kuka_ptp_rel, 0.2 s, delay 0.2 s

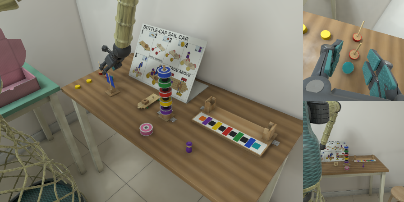R joints 105 23 18 105 82 -22 6, 683 -85 80, 17 69 -70, 97 -26 -1, 54. Torso joints 801. Camera -153 -947 721, 65 46 -61, 53 -85 -7

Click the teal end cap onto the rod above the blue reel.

PTP_REL {A1 -2.48, A2 -0.09, A3 0.57, A4 -1.79, A5 0.11, A6 -0.16, A7 -0.94}
GRIP(43.3)
